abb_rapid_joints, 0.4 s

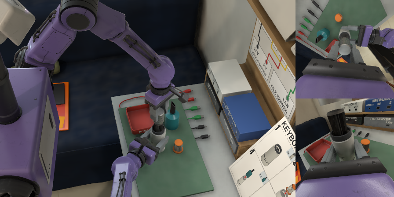R joints 43 5 85 79 -58 34 92, 450 236 74, 59 78 -19, 80 -60 0, 55. L joints 152 -9 -2 117 26 -42 134, 449 234 209, 0 0 -100, -72 -69 0, 37. Torso joints 819. Camera 356 -673 1314, 4 66 -75, 100 -5 1
T_ROB_R: MoveAbsJ [43.5,4.6,84.5,79.0,-58.2,34.3,92.4], vmax, fine, tool0;
T_ROB_R: g_MoveTo 54.8;
T_ROB_L: MoveAbsJ [151.7,-8.8,-2.3,116.8,26.2,-41.6,134.2], vmax, fine, tool0;
T_ROB_L: g_MoveTo 37.1;
Set_torso [819.0];

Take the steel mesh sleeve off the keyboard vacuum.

T_ROB_R: MoveAbsJ [43.5,4.6,84.5,79.0,-58.3,34.2,92.5], vmax, fine, tool0;
T_ROB_R: g_MoveTo 45.0;
T_ROB_L: MoveAbsJ [150.1,-11.0,-0.3,111.5,27.5,-45.7,137.6], vmax, fine, tool0;
T_ROB_L: g_MoveTo 27.3;
